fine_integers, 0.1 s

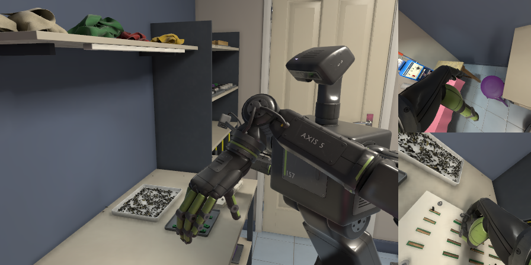R 33 -632 25, 1 0 -100, 49 -87 1, 0, tips 17 37 108, 20 51 108, 7 45 66, -10 42 58, -21 41 53. L 488 134 362, 0 0 -100, -100 0 0, 96, tips 15 12 123, 21 -106 124, 4 -106 125, -13 -107 122, -28 -104 102. Base. Camera 748 575 662, -46 -85 -24, -88 48 -1
3326,-63218,2495,30319,8015,119,0,1745,3708,10751,1961,5106,10771,671,4457,6564,-972,4162,5817,-2127,4123,5252,48761,13374,36202,22218,-22207,-23,9600,1505,1197,12309,2109,-10564,12424,398,-10618,12530,-1253,-10690,12154,-2814,-10437,10222,0,0,0

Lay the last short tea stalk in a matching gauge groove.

3282,-63243,2175,30183,8542,117,22,1810,4217,10485,1967,4762,10531,671,4467,6568,-985,4107,5873,-2095,4126,5247,48745,13377,36209,22215,-22208,-13,9600,1506,1197,12309,2109,-10564,12424,398,-10618,12530,-1253,-10690,12154,-2814,-10437,10222,-3,2,-5
